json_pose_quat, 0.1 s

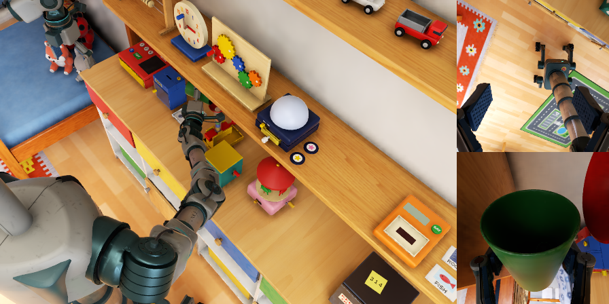R 760 13 289, 96 27 6, 6 -1 -100, 64. L 479 268 561, 0 0 -100, 0 -100 0, 96. Base. Camera -153 -457 1365, 53 20 -82, 39 -92 2
{"right": {"position": [0.760, 0.013, 0.289], "rotation": [0.575, -0.553, 0.407, -0.445], "gripper": 0.064}, "left": {"position": [0.479, 0.268, 0.561], "rotation": [0.002, 1.000, 0.000, -0.001], "gripper": 0.096}, "base": [0.000, 0.000, 0.000]}

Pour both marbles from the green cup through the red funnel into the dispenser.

{"right": {"position": [0.760, 0.011, 0.292], "rotation": [0.586, -0.541, 0.414, -0.438], "gripper": 0.055}}
